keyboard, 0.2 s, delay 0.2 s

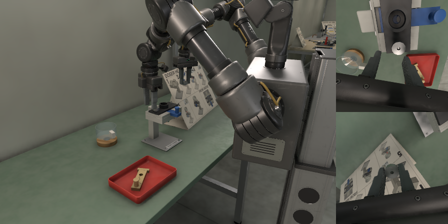R 82 335 1208, 0 100 0, -87 0 -49, 27. L -69 367 985, 0 100 0, 57 0 -82, 45. Camera 570, 0 38 93, 100 0 0

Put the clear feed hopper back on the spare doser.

R> a16 f2 s31 x11 L> a23 f13 s4 i3 q13 j1
